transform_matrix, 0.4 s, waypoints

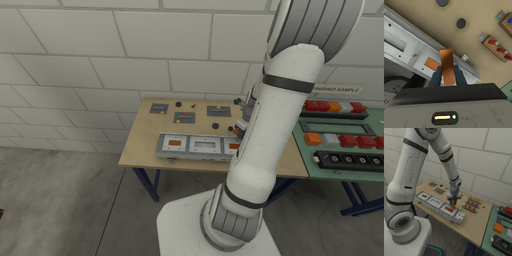R 377 -227 114, 0 -1 -100, 36 -93 0, 30. Base. Head -15 52. Camera -3 130 747, 60 -17 -78, -27 -96 0
matrix: 0.932 0.362 -0.001 0.377 0.362 -0.932 -0.005 -0.227 -0.003 0.004 -1.000 0.114; gripper: 0.030
base: 0.000 0.000 0.000
head: -0.269 0.901

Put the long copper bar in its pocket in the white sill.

matrix: 0.659 0.753 0.000 0.390 0.753 -0.659 -0.001 -0.129 0.000 0.000 -1.000 0.115; gripper: 0.000
base: 0.000 0.000 -0.001
head: -0.268 0.901
